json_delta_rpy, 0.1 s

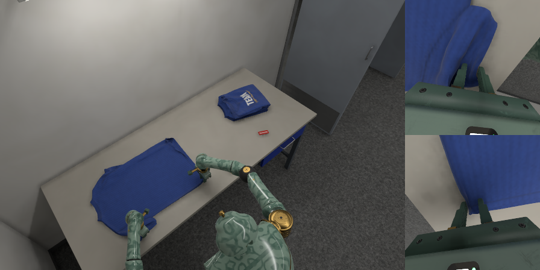R 638 -215 815, -1 0 -100, 100 0 -1, 26. L 570 273 814, 0 0 -100, -98 -21 0, 26. Base. Camera -82 287 2342, 52 -37 -77, -60 -80 -3

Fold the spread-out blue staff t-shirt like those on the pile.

{"right": {"position": {"x": 1.7, "y": 0.1, "z": 0.0}, "grip": 0.18}, "left": {"position": {"x": 0.8, "y": 0.7, "z": -0.2}, "grip": 0.18}}
